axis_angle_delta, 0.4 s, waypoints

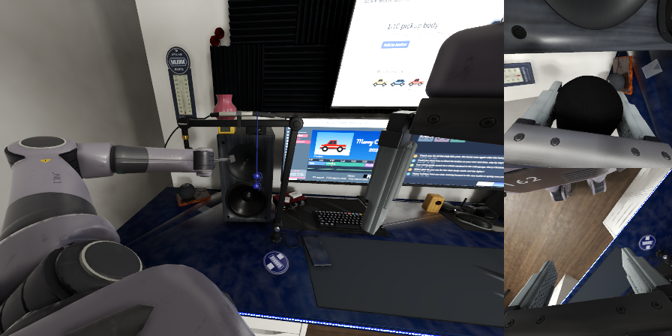R 276 43 1260, 0 0 -100, 0 100 0, 94. L 376 681 1106, 40 83 -38, -30 -27 -91, 73. Camera 117 72 1353, 58 71 -39, 77 -63 0

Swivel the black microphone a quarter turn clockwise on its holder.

right position: 0.0 0.0 0.0
left position: -0.2 -0.3 0.1; rotation: 0.01 0.01 -1.00 2.5; gripper: 6.3
